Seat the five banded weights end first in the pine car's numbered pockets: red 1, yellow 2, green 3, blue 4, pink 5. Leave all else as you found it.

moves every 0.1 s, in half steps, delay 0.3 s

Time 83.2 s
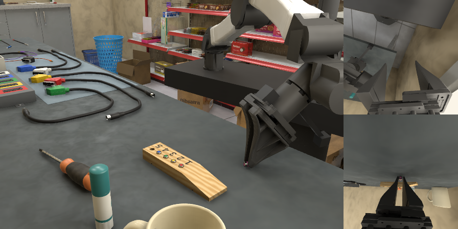C522 R540575375430568478527496404009 L608533368501600500586499450075

hold
hold
R506490510503506486500
R506478517507512473500
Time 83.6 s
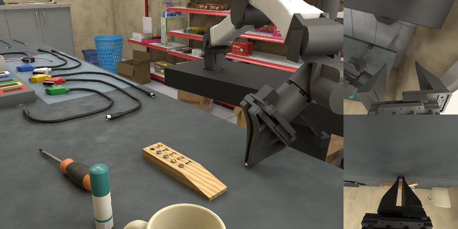C522 R540575375430567478527496404008 L608533368501600500586499450075

R490458515502524454500
R468448513499534440500
R445448510494544429500
R432452508490548422500
R427462507486550419500
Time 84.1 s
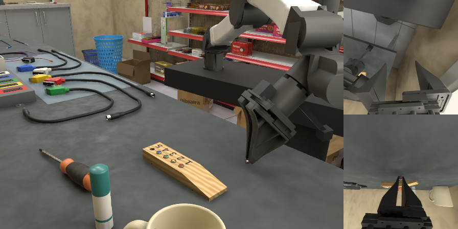C522 R539571375436574480521492403008 L608533368501600500586499450075

R426470505482548417500
R421474501478550417500
R421478497473548418500
R419482490468548421500
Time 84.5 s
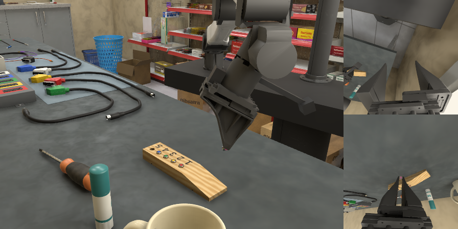C522 R524564375459591488493484401008 L608533368501600500586499450075

R418484489466548425500
R421490494467544434500
R426496498469540442500
R445502498474534453500
